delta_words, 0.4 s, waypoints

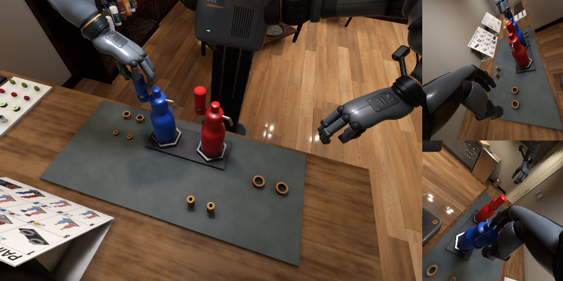R -190 403 471, -2 100 -2, 95 1 -31, 49, tips 17 14 124, 26 79 125, 6 80 125, -13 41 66. L 317 396 293, 0 100 0, 97 0 25, 48, tips 17 -15 124, 26 -79 124, 6 -79 125, -13 -40 66. Base. Camera 704, 3 83 55, 100 -4 0

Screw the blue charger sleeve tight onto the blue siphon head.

R right 2 near 1 tipaway 1 ccw 36 open 1t500500500i500500500m500500500r500500500 L right 1 near 1 tipaway 0 close 1t500500500i500500500m500499500r500500500 B500500500
